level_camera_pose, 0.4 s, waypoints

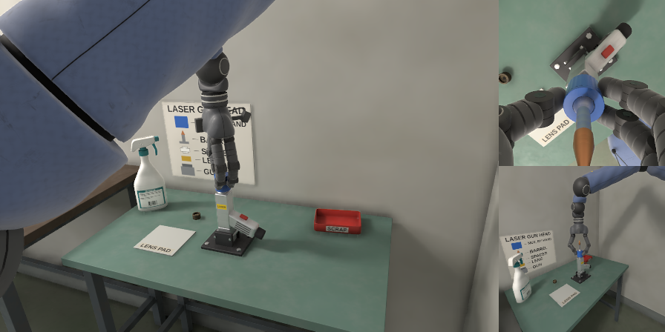R -89 335 795, -1 100 0, 36 1 -93, 27, tips 0 -26 177, 15 25 178, -15 23 177. Base. Camera 525, -2 36 93, 100 6 0
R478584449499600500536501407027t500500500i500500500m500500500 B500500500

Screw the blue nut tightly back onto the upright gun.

R479584449500600500463500407013t500516494i500489497m500491497
